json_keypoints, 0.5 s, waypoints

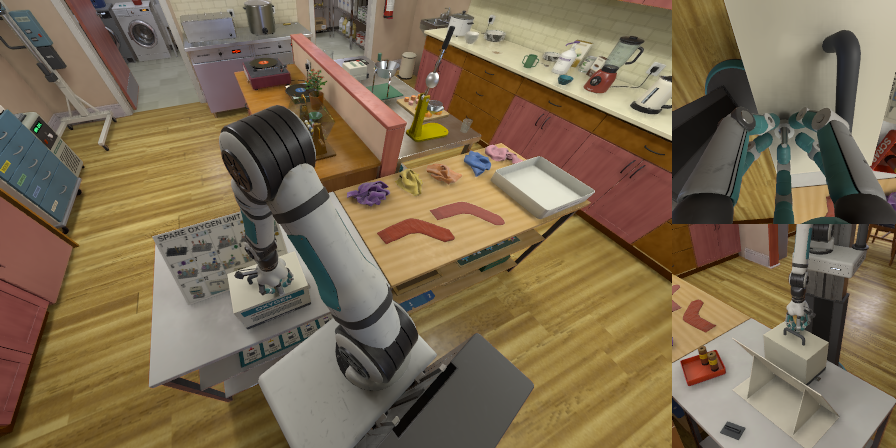R 441 57 198, 0 0 -100, 19 -98 0, 30, tips 0 -22 147, 22 -7 146, 13 19 146, -14 19 147, -22 -7 146. Base. Camera 3 140 1018, 50 -40 -77, -62 -79 0
{"arm": {"points": [441.2, 57.2, 317.9, 435.9, 81.5, 197.8, 445.5, 32.5, 197.9], "thumb": [0.0, -22.4, 146.9], "index": [21.6, -6.7, 146.5], "middle": [13.2, 18.9, 146.4], "ring": [-14.2, 18.9, 146.6], "little": [-21.9, -7.1, 146.4]}, "base": [0.0, 0.0, 0.000]}

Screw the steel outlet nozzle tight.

{"arm": {"points": [442.4, 58.0, 312.7, 438.1, 70.5, 192.7, 445.5, 44.6, 192.8], "thumb": [0.0, -16.4, 145.2], "index": [15.8, -5.2, 145.3], "middle": [9.0, 12.9, 145.4], "ring": [-8.4, 11.9, 145.7], "little": [-15.3, -5.1, 145.3]}, "base": [-0.1, 0.0, 0.000]}
